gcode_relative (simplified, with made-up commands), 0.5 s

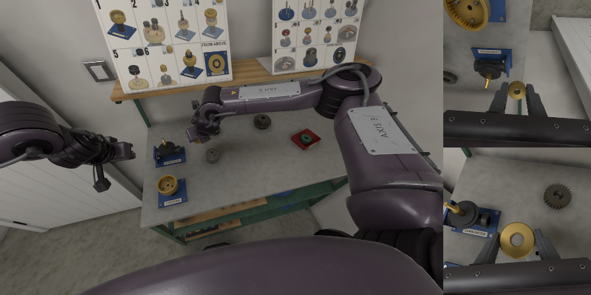R 587 -7 1021, 53 17 -83, 31 -95 0, 56. L 488 245 1080, 52 1 -85, 1 100 2, 28. Base. Head -12 51. Camera 131 -14 1497, 61 -13 -78, -21 -98 0

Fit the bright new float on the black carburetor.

T1 G91 G1 X25.1 Y109.6 Z10.1 A0.0 B-0.1 C11.2 S50.2
T2 G91 G1 X0.0 Y0.3 Z-0.1 A0.0 B0.0 C0.0 S16.3
